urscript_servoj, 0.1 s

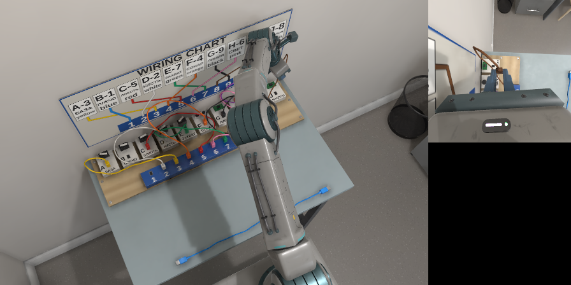R joints 3 59 -35 65 8 53 57, 668 -321 199, -2 -41 -91, -99 -12 8, 14. Torso joints 587. Base. Camera 41 237 1358, 39 -20 -90, -44 -90 1
servoj([0.0557, 1.0355, -0.6090, 1.1381, 0.1404, 0.9256, 0.9952])
rq_move(223)
set_torso([0.587])
set_base([0.000, 0.000, 0.0000])

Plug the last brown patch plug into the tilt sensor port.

servoj([0.0053, 1.1544, -0.6758, 1.1434, 0.1356, 0.7724, 1.1506])
rq_move(255)
set_base([0.000, 0.000, 0.0005])
